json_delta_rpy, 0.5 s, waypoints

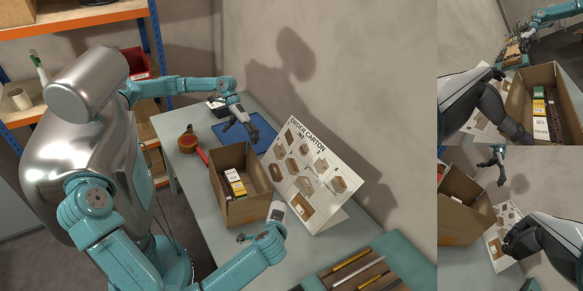R 565 -188 1002, 27 33 -91, 43 80 42, 4, tips 16 38 122, 21 55 124, 4 58 124. L 499 161 1049, -16 -31 -94, -65 74 -14, 96, tips 15 29 113, 21 -122 113, 4 -124 114. Base. Camera 325 -636 1795, 8 71 -70, 99 -13 -2

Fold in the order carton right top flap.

{"right": {"position": {"x": -6.4, "y": 29.6, "z": -49.6}, "rotation": {"roll": -1.2, "pitch": -1.5, "yaw": 28.5}, "grip": 0.11, "thumb": {"thumb_x": -1.0, "thumb_y": -4.2, "thumb_z": 1.7}, "index": {"index_x": 0.6, "index_y": 4.3, "index_z": 1.0}, "middle": {"middle_x": 0.0, "middle_y": 1.6, "middle_z": 0.9}}, "left": {"position": {"x": 3.7, "y": 36.2, "z": -41.8}, "rotation": {"roll": -8.6, "pitch": -23.0, "yaw": -17.8}, "thumb": {"thumb_x": -0.7, "thumb_y": 0.6, "thumb_z": 0.0}, "middle": {"middle_x": 0.0, "middle_y": 0.0, "middle_z": -0.1}}, "base": {"forward": 0.0, "left": 0.1, "turn_left": 0.0}}
